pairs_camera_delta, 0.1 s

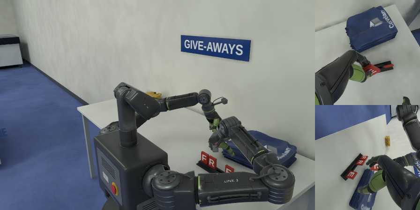R 300 210 1179, 49 68 54, -64 -14 75, 80, tips 15 -1 124, 24 94 126, 6 94 125, -10 40 66, -21 39 60. L 311 165 1341, -4 99 -15, -67 -14 -73, 6, tips 15 -36 124, 24 -57 126, 6 -58 125, -10 -43 56, -22 -41 51. Base. Camera 828, -3 -94 -34

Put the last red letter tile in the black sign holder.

R: position x=+5 y=+9 z=-20 rotation rx=-0.6 ry=+4.3 rz=+6.2 grip=+5 thumb thumb_x=+0 thumb_y=-2 thumb_z=+0 index index_x=+0 index_y=+2 index_z=+0 middle middle_x=+0 middle_y=+2 middle_z=+0 ring ring_x=+0 ring_y=+0 ring_z=+0 little little_x=+0 little_y=+0 little_z=+0 | L: position x=+2 y=+5 z=-3 rotation rx=+3.9 ry=+1.5 rz=-0.4 grip=-6 thumb thumb_x=+3 thumb_y=-26 thumb_z=-12 index index_x=-3 index_y=+16 index_z=-6 middle middle_x=-1 middle_y=+13 middle_z=-7 ring ring_x=+0 ring_y=+0 ring_z=+0 little little_x=+0 little_y=+0 little_z=+0 | base forward=+0 left=+0 turn_left=+0.0
